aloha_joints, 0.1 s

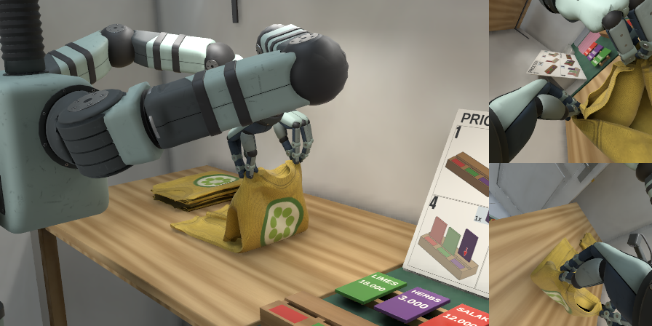R joints 111 48 84 116 57 -28 -102, 406 -95 165, 1 -3 -100, -5 100 -3, 1, tips 11 30 105, 18 42 106, 4 44 106, -11 38 102. L joints 110 14 68 78 24 -28 -85, 540 -86 165, 3 -19 -98, -14 97 -19, 0, tips 13 -36 105, 18 -43 106, 3 -41 105, -10 -38 102. Torso joints 674. Base. Camera -318 -1037 465, 59 77 -23, 78 -62 -5
[1.922, 0.247, 1.180, 1.367, 0.415, -0.490, -1.479, 0.00, 0.013, -0.036, 0.105, 0.018, -0.043, 0.106, 0.003, -0.041, 0.105, -0.010, -0.038, 0.102, 1.933, 0.835, 1.474, 2.022, 0.986, -0.491, -1.776, 0.01, 0.011, 0.030, 0.105, 0.018, 0.042, 0.106, 0.004, 0.044, 0.106, -0.011, 0.038, 0.102, 0.674, 0.000, 0.000, 0.000]

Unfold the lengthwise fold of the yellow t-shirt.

[1.896, 0.203, 1.182, 1.340, 0.406, -0.459, -1.455, 0.00, 0.019, -0.075, 0.080, 0.014, -0.019, 0.093, 0.005, -0.030, 0.098, -0.010, -0.039, 0.103, 1.916, 0.903, 1.455, 2.042, 0.969, -0.483, -1.803, 0.00, 0.018, 0.069, 0.081, 0.015, 0.019, 0.093, 0.004, 0.029, 0.098, -0.011, 0.038, 0.102, 0.674, 0.000, 0.000, 0.000]
